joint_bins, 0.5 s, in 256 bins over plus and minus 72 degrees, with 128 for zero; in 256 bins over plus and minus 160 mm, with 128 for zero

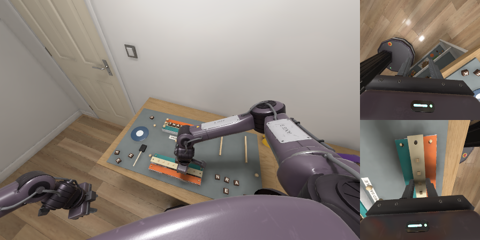R joints 69 31 -107 104 -66 -24 102, 353 -99 878, 0 0 -100, -85 52 0, 30. L joints 60 82 -98 120 -59 -22 39, 293 336 910, -1 1 -100, 99 10 -1, 47. Torso joints 870. Base. Head -14 50. Camera 130 -17 1576, 62 -16 -77, -25 -97 0

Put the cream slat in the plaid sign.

127 128 127 126 130 127 126 0 128 128 128 128 128 128 128 109 128 128 128 128 128 128
